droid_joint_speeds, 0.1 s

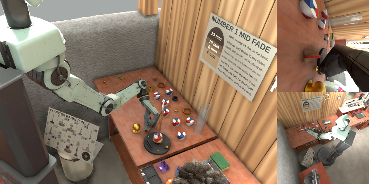R joints 6 30 52 -50 -109 54, 515 -201 797, -71 -11 -70, 15 -99 0, 0, tips 19 49 149, 22 62 150, 8 52 82, -13 49 73. Torso joints 671. Base. Camera -323 -574 1836, 68 37 -64, 51 -86 5

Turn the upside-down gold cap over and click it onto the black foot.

[0.00, -0.03, 0.13, -0.03, -0.07, -0.08, 1.00, 0.000, 0.000, 0.000, -0.001, 0.021, 0.012, 0.003, 0.005, 0.010, 0.000, 0.000, 0.000, 0.001, 0.000, 0.000, 0.00]
